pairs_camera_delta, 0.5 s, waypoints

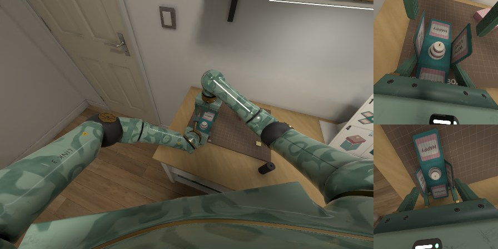R 98 -45 643, 1 57 82, 89 37 -27, 89. L 80 31 690, 34 -20 92, 89 38 -25, 88. Base. Camera 1415, 0 -56 -83

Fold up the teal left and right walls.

R: position x=+0 y=+7 z=+10 rotation rx=+0.0 ry=+0.5 rz=+0.1 grip=+21 | L: position x=-1 y=-1 z=+0 rotation rx=-0.1 ry=-0.1 rz=-0.1 grip=-1 | base forward=+0 left=+0 turn_left=+0.0
